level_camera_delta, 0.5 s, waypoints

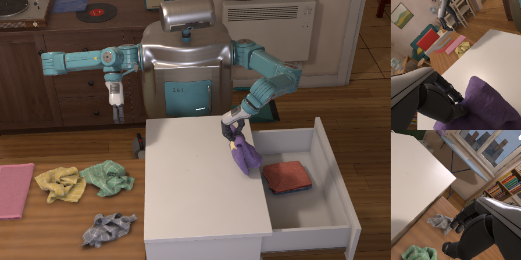R -303 1257 1566, 0 100 0, 5 0 -100, 30, tips 15 25 124, 21 69 125, 4 69 125. L 110 1240 1426, 6 100 1, 100 -6 6, 0, tips 16 -36 125, 22 -51 126, 2 -47 125. Base. Camera 1600, -1 65 76, 100 2 0

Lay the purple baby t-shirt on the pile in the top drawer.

R500500500500500500499t500500500i500499501m500500500 L553462515500497507500t504463481i496528485m503510493
